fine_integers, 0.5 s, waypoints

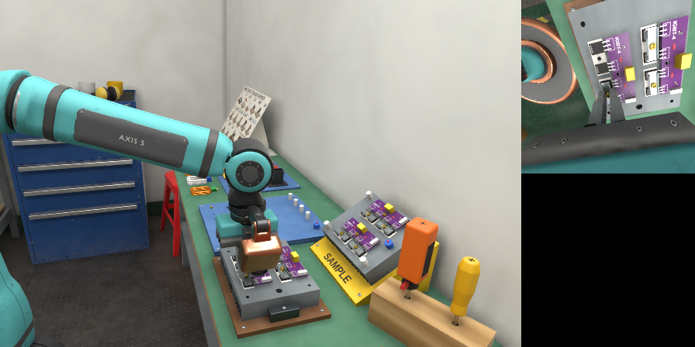R 329 -379 60, 0 0 -100, 73 -68 0, 8. Base. Camera -185 -689 497, 82 45 -36, 49 -87 3
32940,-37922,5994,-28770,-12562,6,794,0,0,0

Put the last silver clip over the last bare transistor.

32968,-37936,6567,-28681,-12696,21,2294,8,5,-1
